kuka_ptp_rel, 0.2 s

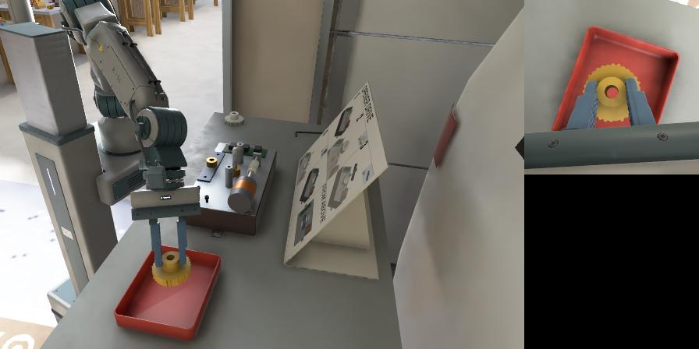R joints 138 38 24 82 -39 37 -138, -326 -566 95, -40 -35 -85, -68 74 1, 29. Torso joints 432. Base. Camera -649 -911 573, 73 40 -55, 50 -86 5

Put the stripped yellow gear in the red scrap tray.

PTP_REL {A1 -0.06, A2 0.04, A3 -0.02, A4 -0.06, A5 -0.01, A6 0.02, A7 0.03}
GRIP(18.7)
